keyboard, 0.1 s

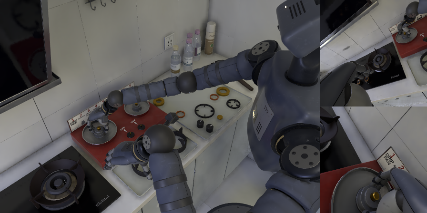R -313 942 877, 0 100 -1, -98 0 20, 48, tips 15 15 124, 24 78 125, 6 77 125, -10 43 56, -22 42 51. L -100 661 462, 0 100 0, 88 0 -48, 96, tips 15 12 123, 21 -106 124, 4 -106 125, -13 -107 122, -28 -104 102. Base. Camera 1026, -2 67 74, 100 3 0

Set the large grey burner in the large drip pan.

R> a1 r1 x15
